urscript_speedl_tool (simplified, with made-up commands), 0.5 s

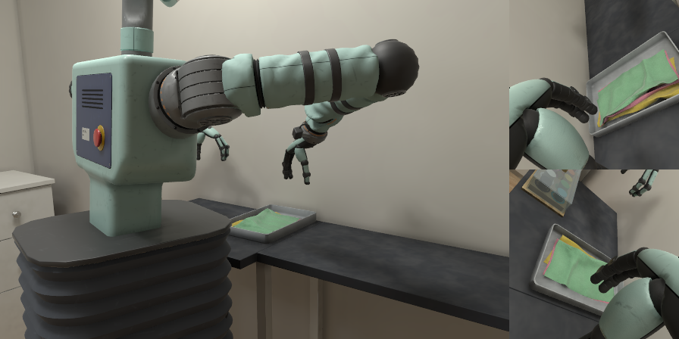R 101 236 1156, 1 100 0, -49 0 87, 70, tips 12 -2 105, 18 80 105, 4 80 105. L -141 227 1458, 0 100 1, -96 0 28, 70, tips 12 2 104, 17 -80 105, 3 -81 105. Base. Camera 429, 0 18 98, 100 2 0

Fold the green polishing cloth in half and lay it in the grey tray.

halt
